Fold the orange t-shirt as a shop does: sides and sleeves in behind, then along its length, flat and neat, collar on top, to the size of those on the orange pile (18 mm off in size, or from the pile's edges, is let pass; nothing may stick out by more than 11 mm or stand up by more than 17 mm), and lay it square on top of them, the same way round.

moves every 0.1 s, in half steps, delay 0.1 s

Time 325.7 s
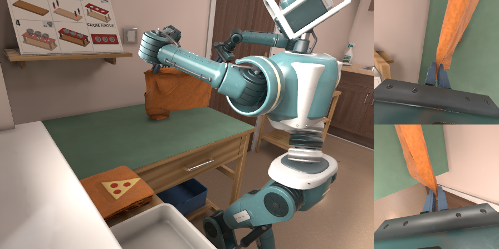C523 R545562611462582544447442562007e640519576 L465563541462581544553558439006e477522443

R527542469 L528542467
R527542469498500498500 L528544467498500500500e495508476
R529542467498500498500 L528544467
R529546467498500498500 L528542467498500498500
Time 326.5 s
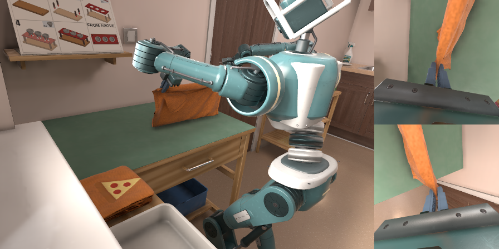C523 R557580597464583542445445563007e651525576 L477581527464583542555555437006e474528433

R529546467498500500500 L528544467
R529546467497500497500 L528546467498500500500
R529546469 L528546467498500500500
R529544469 L528544467498500498500
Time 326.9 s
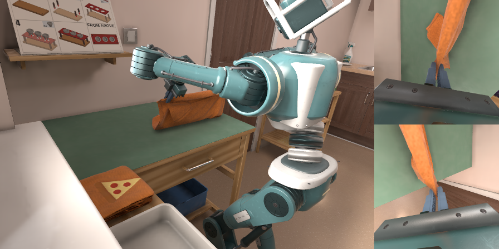C523 R564590590465584540445446564007e655528576 L483591520465584541555554436006e473532430

R529544467498500500500 L528542467e501510494
R527542469 L527542469496500499500e499510496
R527542469498500498500 L525540471e497516493
R527540471498500498500 L525542471498498498500e497518493
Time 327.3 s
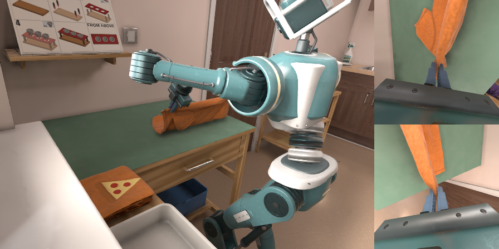C523 R569599583465585539444448564007e659532576 L489600513466585540556552435006e473535428

R525538471498500498500 L525538471
R524538472498500498500 L524538472498500500500
R524536472497500497500 L522536472496500499500
R524534474497500497500 L522534474497500497500
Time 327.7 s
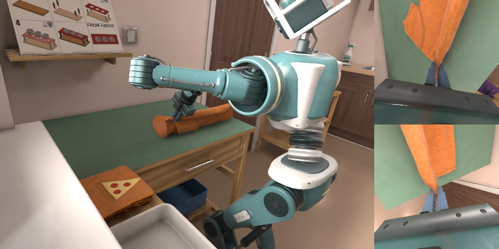C523 R575607576467586538444449565007e661536576 L494608507467586538557551435006e472539427

R522532474497500497500 L524532474497500495500
R522532474497500495500 L522532476495500495500
R522530476495500495500 L520530476495500497500
R521528478495500495500 L522528476495500497500
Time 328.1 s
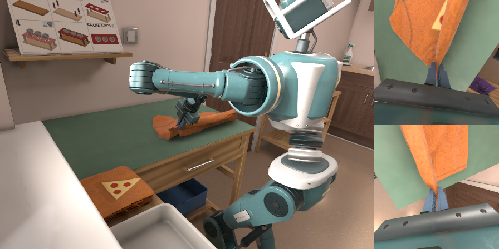C523 R580614571469588536442452566007e662539576 L499615501469588536558547434006e472543426

R519528478495500497500 L521528478495500497500
R519528478495500497500 L519526479495500495500
R516522481497500497500 L516522481
R514518484497500497500e504516499 L514518484497500497500
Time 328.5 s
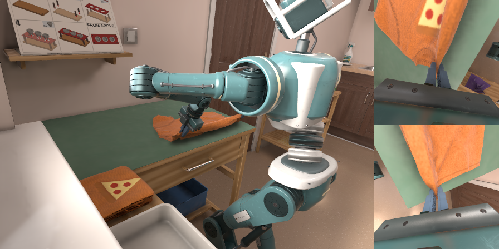C523 R584620566471590532441457568007e663542576 L504621497472590532559543432006e472546426

R509514488e500514500 L511514488
R506510491498500498500e500510498 L506510493
Re500506500
R502500498 L500502498498500498500
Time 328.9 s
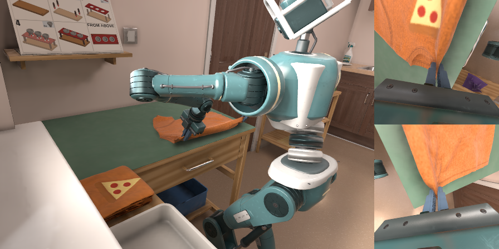C523 R586624563473591531440459569007e663545575 L506624494473591531560541431006e472548426

hold
hold
hold
hold
R500500500500500500519 L500500500500500500520
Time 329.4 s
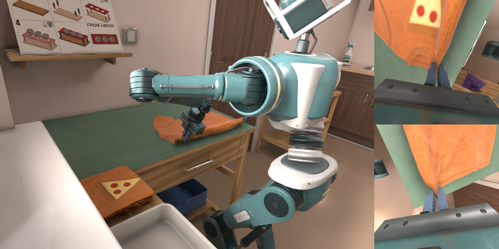C523 R586624563473591531440459569007e664545575 L506624494474592531560540431006e472548426

hold
hold
hold
hold
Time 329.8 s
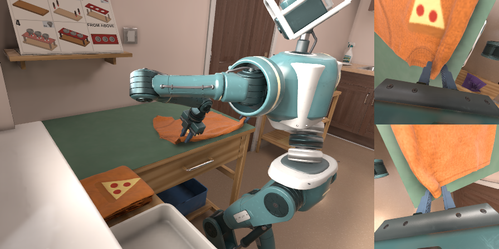C523 R586624563473591531440459569026e664545575 L506624494474592531560540431026e472548426

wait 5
R502496498498500498524 L502494498498500500524
R505490497497500497500 L503490495
R505484495495500497500 L506484493497500497500
R508480493493500494500 L506478491493500494500e498478498
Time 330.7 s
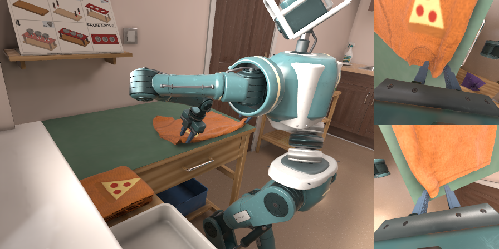C523 R587622563474592529440461570044e664544575 L507623493474592529561539431042e472547426

R508474493491500492500 L506472491491500492500
R505468495490500492500 L506470493490502492500
R503468495490500490500 L503468495490502492500
R500468498490500490500 L501468496490500492500
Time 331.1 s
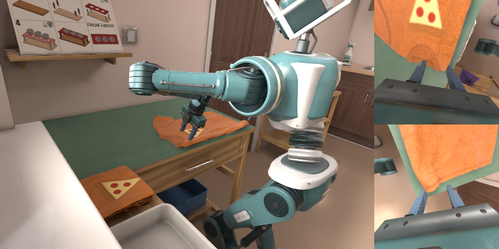C523 R588616561480595523438469572050e665541575 L508617491479595523562531428050e472543425

R498470502488500489500 L498470500488500489500
R495468505488502489500 L495468505486500489500
R487466514486500489500e481472504 L487466514486500489500
R479464522486500489500 L481464522486500489500
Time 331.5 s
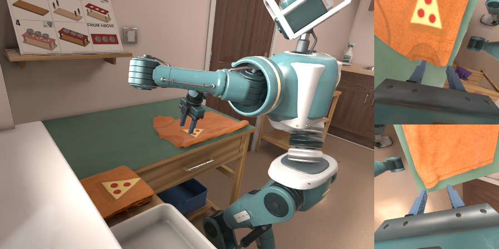C523 R587610562487598515436480574050e664537575 L507610492487598515564520426050e472538424

R469464528484500488500 L473464531486500487500
R465468531484500486500 L470468534484500486500
R464476535486500487500 L468476536486500487500
R466486534488500489500 L468486536488500489500e503488535
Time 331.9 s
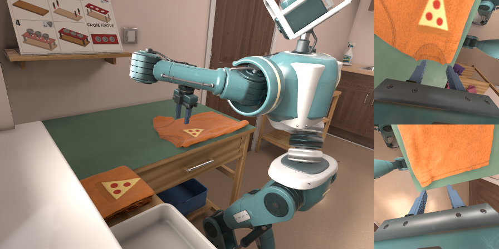C523 R581603568497600504435495576050e656532577 L501603499496600505565506424050e473534428

R469494532 L471494533493500494500
R469500530 L471498531
R469504530500500500500 L471502531
R469504532 L469504532
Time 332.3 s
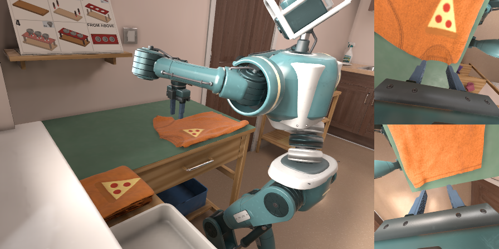C523 R574602575500600500435500576050e648531578 L495602506500600500565500424050e473533434

R469506532 L468506534
R469510532e469498502 L470508534
R469514532 L470512534
R468516534 L469516532500500500500
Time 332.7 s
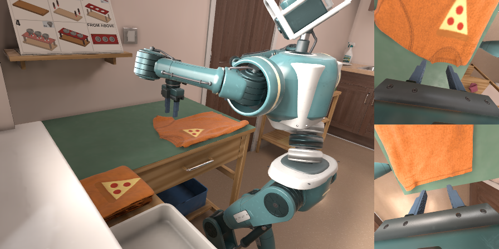C523 R568603582500600499435501576050e641532579 L488604513499600500565501424050e474534440

R471518529 L471518529e504504528
R477518524 L478518526
R482516519 L484514519
R487512514 L487512514
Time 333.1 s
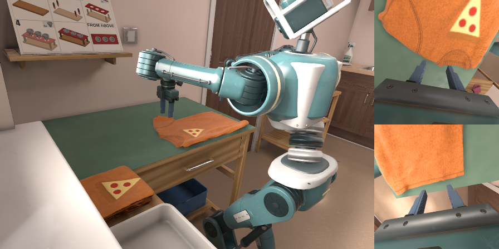C523 R562607588501600499435501576050e634534579 L482607519499600500565500424050e474536445

R492506507
hold
L500500500
hold
hold
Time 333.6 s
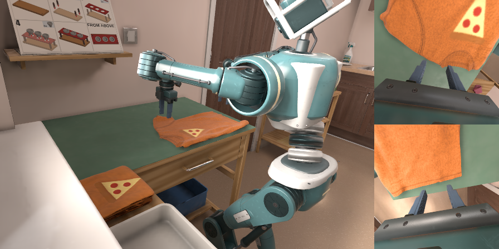C523 R561608589500600500435501576050e632535579 L481608520499600500565501424050e475537447

R500504500 L500506500
R500510500 L500512500
R500518500 L498518500
R500524500 L496524499
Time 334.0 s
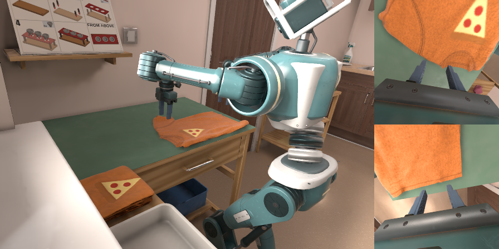C523 R561610589500600500435500576050e632535579 L481610520499600500565501424050e475537447

R498532500 L496532499
R498536500 L496538501
R498538500 L496540501500498498500
R500540500 L494540499
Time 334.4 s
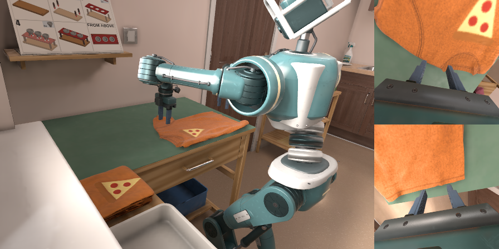C523 R560616589500600500435501576050e631538579 L480617520499600500565501424050e475541448

R500538500 L494540499
R500538500 L496538501e502512511
R498532500e494510499 L496534499
R498528500e494504499 L496526499
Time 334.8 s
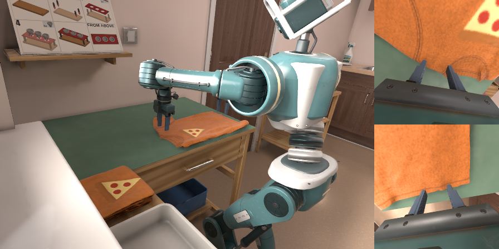C523 R560625589500600500435501576050e629543579 L479625520500600500566500425050e475544449

R498518500 L498520500
R500514500 L500514502
R500508500
L498502500
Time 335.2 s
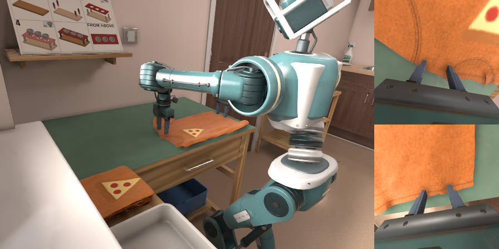C523 R560628589500600500435501576050e628544579 L479629520500600500566500425050e475546450

hold
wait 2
R500502500 L500500500
R500504500 L500504500
R500506500 L500506500
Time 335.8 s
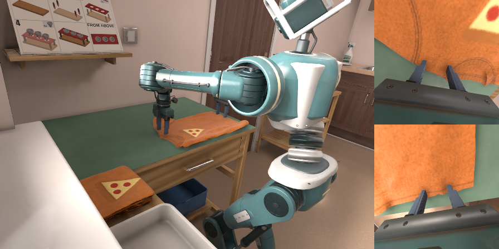C523 R560629589500600500435500576050e628544579 L479629520500600500566500425050e475546450

R500506500 L500508500
R500506500 L500506500
R500506500 L500508500
R500508500 L500508500
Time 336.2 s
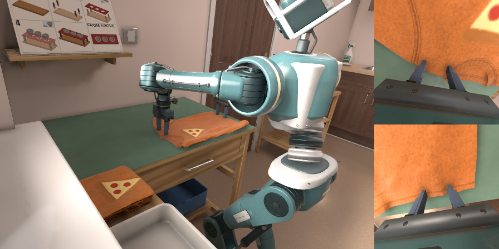C523 R560630589500600500435500576050e627545579 L479631520500600500566500425050e475547450

R500508500
R500508500500500500500
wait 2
R500508500500500500490 L500508500500500500490
R500506500500500500490 L500508500500500500490
R500506500500500500490 L500508500500500500490
